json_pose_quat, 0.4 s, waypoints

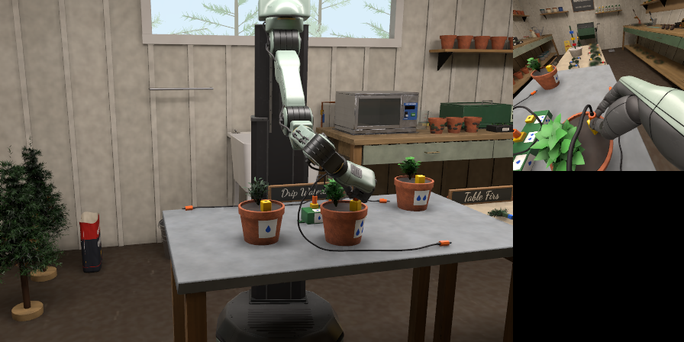R 583 194 162, -64 7 -77, 13 99 -2, 0, tips 22 45 147, 21 71 150, 8 54 75, -13 52 67. Base. Camera 1984 -127 543, -98 1 -21, 1 100 0
{"arm": {"position": [0.583, 0.194, 0.162], "rotation": [0.341, -0.066, -0.938, -0.011], "gripper": 0.000, "thumb": [0.022, 0.045, 0.147], "index": [0.021, 0.071, 0.150], "middle": [0.008, 0.054, 0.075], "ring": [-0.013, 0.052, 0.067]}, "base": [0.000, 0.000, 0.000]}

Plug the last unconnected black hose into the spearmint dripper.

{"arm": {"position": [0.586, 0.196, 0.159], "rotation": [0.342, -0.065, -0.937, -0.011], "thumb": [0.024, 0.063, 0.140], "index": [0.025, 0.051, 0.142], "middle": [0.008, 0.054, 0.076], "ring": [-0.013, 0.051, 0.067]}}
